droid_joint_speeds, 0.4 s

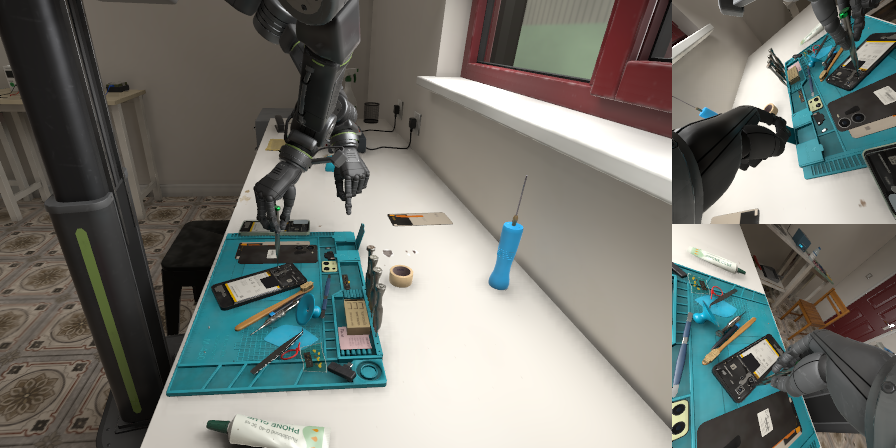R joints 64 33 -129 95 -94 71 37, 258 -228 853, -3 0 -100, -86 -51 3, 3, tips 13 31 105, 20 46 105, 6 48 106, -8 34 52, -18 34 47. L joints 59 -2 -120 53 114 -18 -45, 421 -120 842, -6 0 -100, -13 99 1, 0, tips 28 -65 79, 24 -89 104, 5 -33 54, -8 -32 49, -18 -31 46. Torso joints 924. Base. Camera 189 -866 1180, 24 86 -45, 96 -26 2

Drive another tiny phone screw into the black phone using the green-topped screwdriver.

[0.01, 0.00, 0.01, 0.00, 0.01, 0.01, 0.00, 1.00, 0.000, 0.000, 0.000, 0.000, 0.000, 0.000, 0.000, 0.000, 0.000, 0.000, 0.000, 0.000, 0.000, 0.000, 0.000, 0.00, 0.00, 0.00, 0.00, 0.00, 0.00, 0.00, 1.00, 0.000, 0.000, 0.000, 0.000, 0.000, 0.000, 0.000, 0.000, 0.000, 0.000, 0.000, 0.000, 0.000, 0.000, 0.000, 0.000, 0.000, 0.000, 0.000]
